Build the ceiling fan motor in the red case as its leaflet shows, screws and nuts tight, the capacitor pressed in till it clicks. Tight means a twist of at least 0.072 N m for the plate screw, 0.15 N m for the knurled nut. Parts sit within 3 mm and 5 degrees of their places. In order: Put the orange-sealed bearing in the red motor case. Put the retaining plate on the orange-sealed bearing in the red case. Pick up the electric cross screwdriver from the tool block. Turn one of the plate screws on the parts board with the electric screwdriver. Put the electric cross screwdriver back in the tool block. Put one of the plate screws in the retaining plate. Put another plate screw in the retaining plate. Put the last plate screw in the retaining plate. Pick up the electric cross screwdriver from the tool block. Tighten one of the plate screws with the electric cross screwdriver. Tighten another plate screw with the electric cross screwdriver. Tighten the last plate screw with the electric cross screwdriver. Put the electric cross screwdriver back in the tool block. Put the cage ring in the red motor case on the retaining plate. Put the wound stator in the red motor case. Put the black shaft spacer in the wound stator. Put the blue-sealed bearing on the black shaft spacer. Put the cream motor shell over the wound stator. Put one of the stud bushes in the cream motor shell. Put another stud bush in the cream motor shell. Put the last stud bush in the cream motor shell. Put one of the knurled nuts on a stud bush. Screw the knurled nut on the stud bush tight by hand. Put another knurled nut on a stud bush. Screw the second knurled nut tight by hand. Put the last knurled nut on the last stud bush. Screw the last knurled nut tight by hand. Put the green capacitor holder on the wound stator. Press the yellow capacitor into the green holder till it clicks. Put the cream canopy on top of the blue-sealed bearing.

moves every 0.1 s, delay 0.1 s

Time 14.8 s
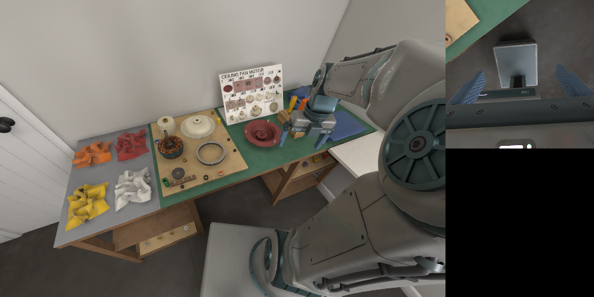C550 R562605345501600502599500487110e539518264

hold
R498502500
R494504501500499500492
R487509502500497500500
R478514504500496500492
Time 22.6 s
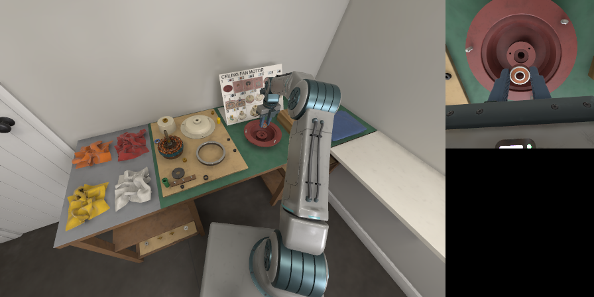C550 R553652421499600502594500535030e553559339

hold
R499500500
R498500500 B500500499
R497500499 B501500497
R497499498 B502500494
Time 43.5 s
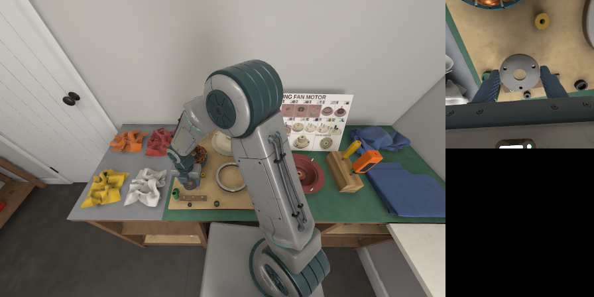C550 R462661339500600502599500486062e506534305

R540483504500498500500
R546494506500497499500
R547498506500496499500
R546499506500496500500
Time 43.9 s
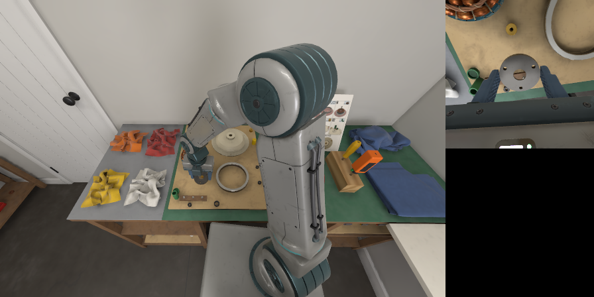C550 R476652341500600502599500489062e517527298

R545497505500496500500
R545497504500496500500
R545497504500497499500
R546499506500497499500
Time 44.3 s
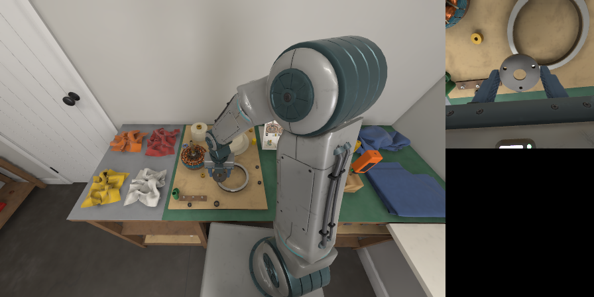C550 R496651343500600502600500495062e526524295

R547499508500496500500
R548499507500496500500
R548498507500496500500
R548498506500496499500
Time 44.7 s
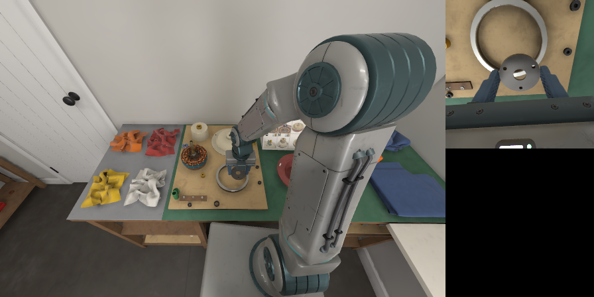C550 R516651345500600502600500500062e534523293

R548498507500496499500
R547498507500496500500
R546497507500497500500
R546498507500497499500
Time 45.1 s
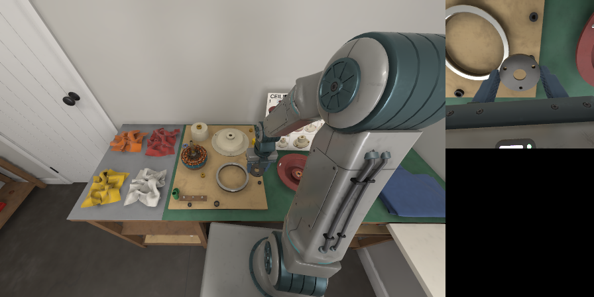C550 R536650348500600502600500506062e541523293

R546498506500496499500
R548498505500496500500e521503503
R550498506500496500500e522504503
R549498506500497500500e520505505
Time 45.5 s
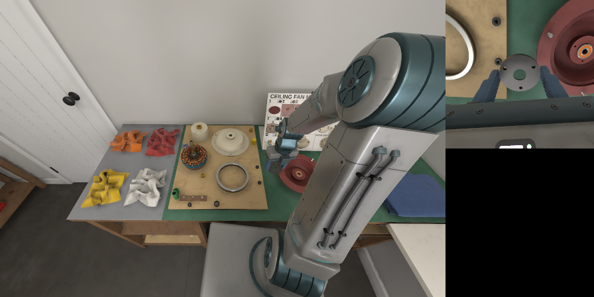C550 R556650351500600502599500512062e548524294

R547498507500497499500e519506505
R547499508e520507507
R546502507
R538514505
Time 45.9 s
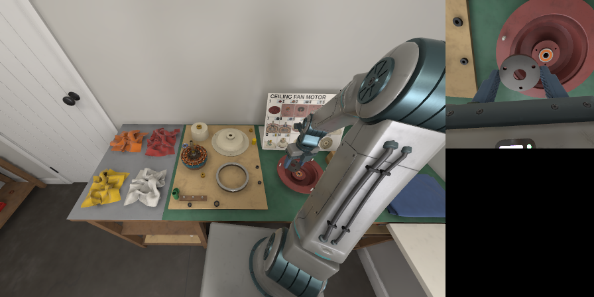C550 R576649354500600501599500516062e557526296

R527528503
R514536502
R504535500
R499525499
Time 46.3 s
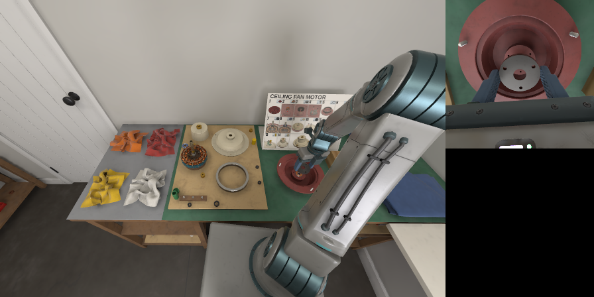C550 R588659355500600501599500516062e566533304

R499515500
R499506500
R500501500
hold
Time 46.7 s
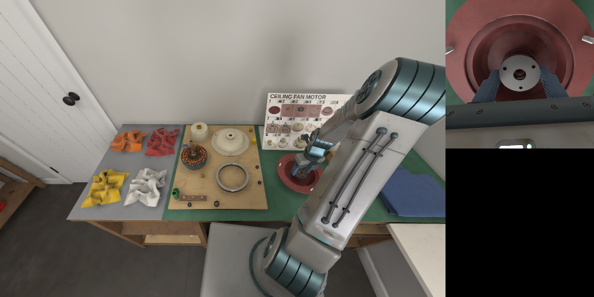C550 R588667355500600502599499516062e569536309

hold
R500500500
R500501500
R499502500
R499503500
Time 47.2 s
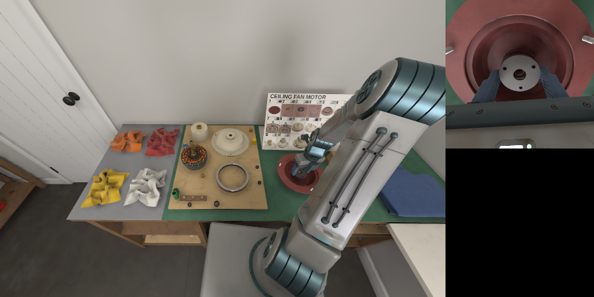C550 R588667355500600502599499516062e569536309

R500503500
R500503500
R500502500
R500502500
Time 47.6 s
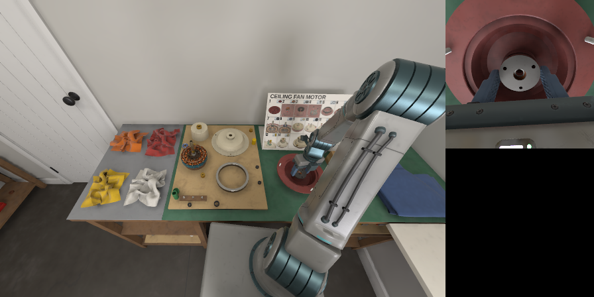C550 R588669355500600502599499516062e569537310

hold
R500501500
R500502499
hold
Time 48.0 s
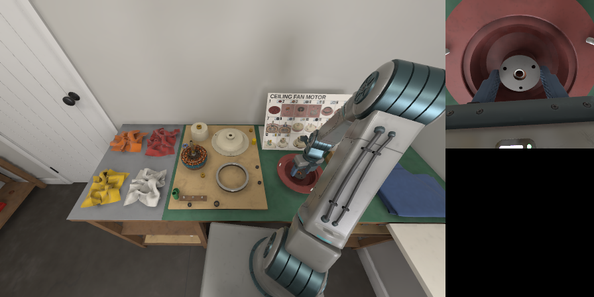C550 R588669355500600502599499516062e569537310

R500500500
hold
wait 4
R500500500500500500514
R500500500500500500508
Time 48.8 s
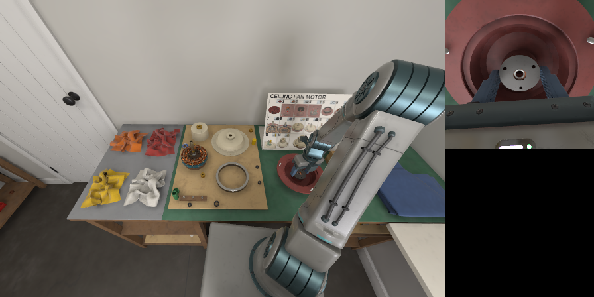C550 R588670355500600502599499516062e570538311

hold
hold
hold
hold
R499494499
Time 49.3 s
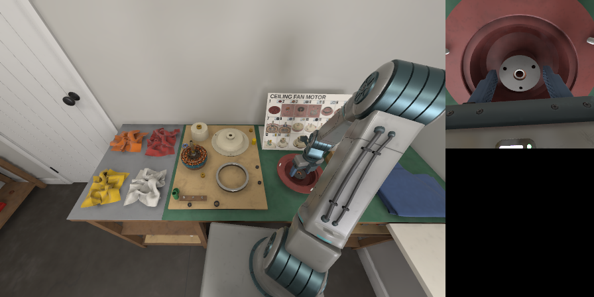C550 R588670355500600502599499516070e570538311

R499488499
R499477499
R499468499
R500458499500501500500
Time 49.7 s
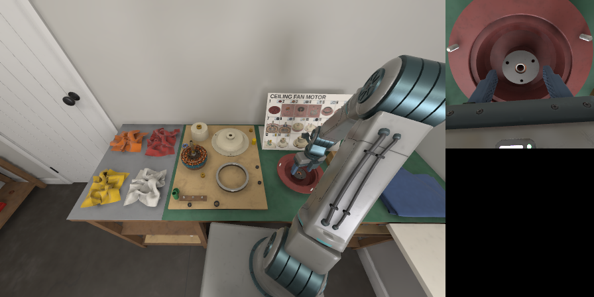C550 R588663355500600502599499516070e568535307

R502453500500503500500
R508451500500504500500
R515454499500504500503
R524459497500504500500
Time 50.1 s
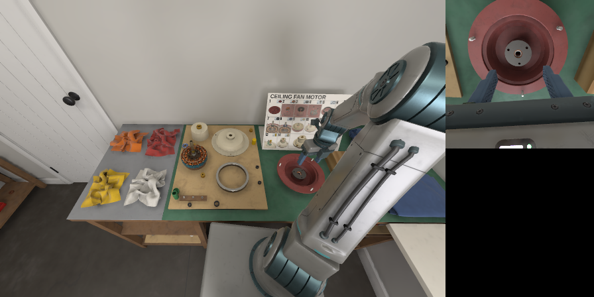C550 R590643355501600502599499512070e561527296

R529464495500505501493
R534466495500505501500
R536466496500505500496
R537466495500505500500
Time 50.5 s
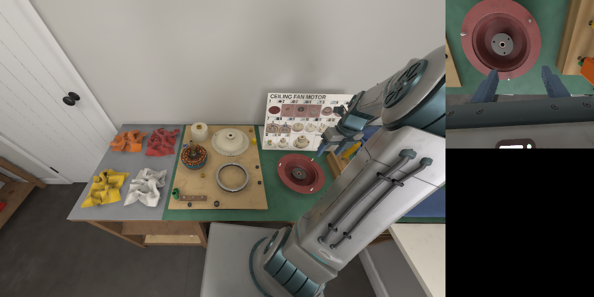C550 R603627353500600502600500505064e560524289

R537467493499505500500
R540473493499505500500
R543480495500505500500
R546489493500504500500
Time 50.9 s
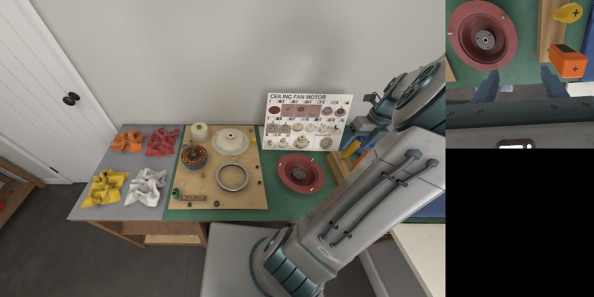C550 R620614351500600502600500497064e564525288

R546496492500503499503
R542505493
R535511495500501500495
R521514498
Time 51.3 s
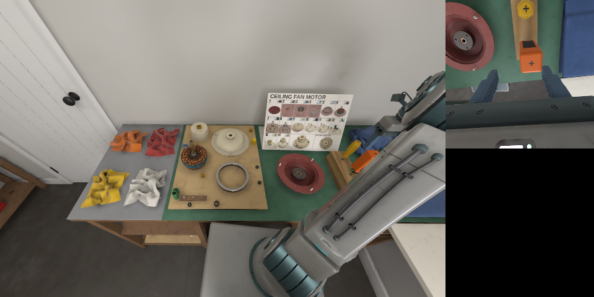C550 R638614347500600502600500494067e573529291

R508512500
R500507502
R499502501
hold
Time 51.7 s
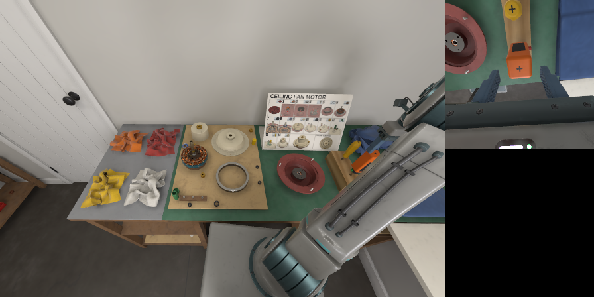C550 R642618347500600502600500493063e577532293

hold
hold
hold
R500503501500500500503
R500506501500500500497
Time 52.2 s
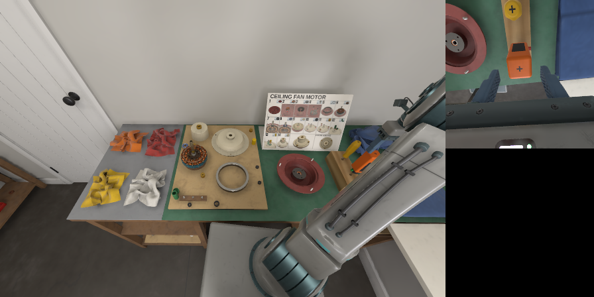C550 R642618347500600502600500493063e577532293

R499512500
R498517500500500500493
R498522499
R498525500
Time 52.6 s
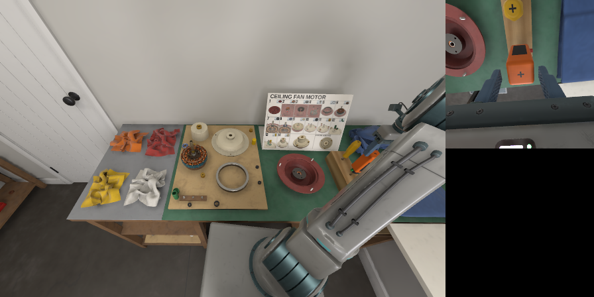C550 R641623348500600502600500493057e578533294

R499528500
R499527500
R500524500
R500519500500500500503
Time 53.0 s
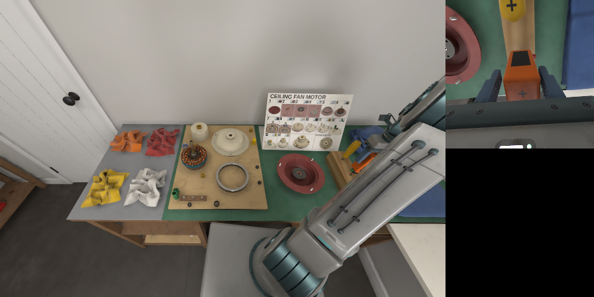C550 R641635348500600502600500493057e581535297

R500514500
R501509500500500499496
hold
hold
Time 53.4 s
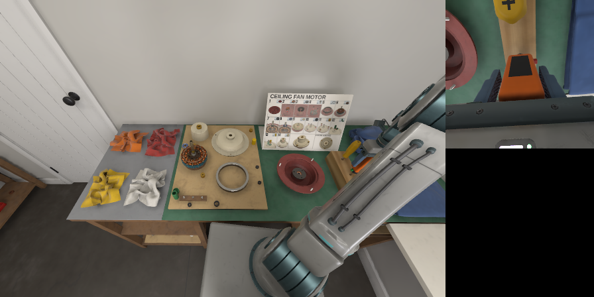C550 R641640348501600502600499493054e583537298

hold
hold
R500500500
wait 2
R500500500500500500460
R500500500500500500460
R500500500500500500460
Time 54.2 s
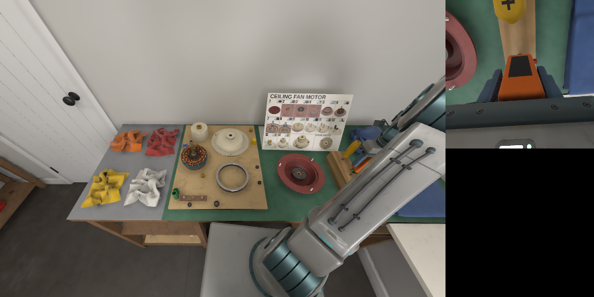C550 R641640348501600502600499493041e583537298

R500500500500500500490
R500500500500500500490
R500500500500500500490
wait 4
R500495500
R500489500
R500477501
